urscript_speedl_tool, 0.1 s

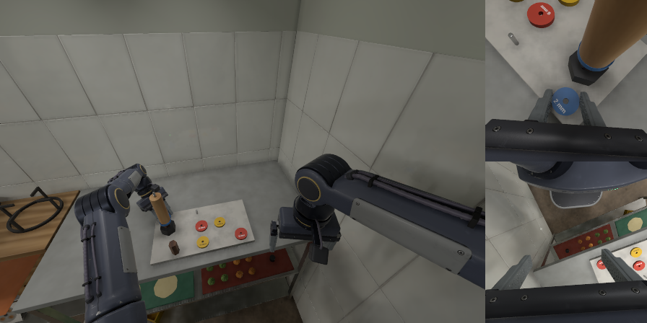R 132 438 227, 0 100 0, -100 0 8, 110. L -339 705 507, 44 85 -30, -56 0 -83, 43. Base. Camera 1559, 0 62 79, 100 0 0

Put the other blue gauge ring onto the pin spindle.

speedl(in_tool([0.000, 0.000, 0.000, 0.00, 0.00, 0.00]), a=5) # right
rq_move(0) # right
speedl(in_tool([0.020, 0.007, -0.052, 0.00, 0.00, 0.00]), a=5) # left
rq_move(179) # left
set_base([0.000, 0.000, 0.00])
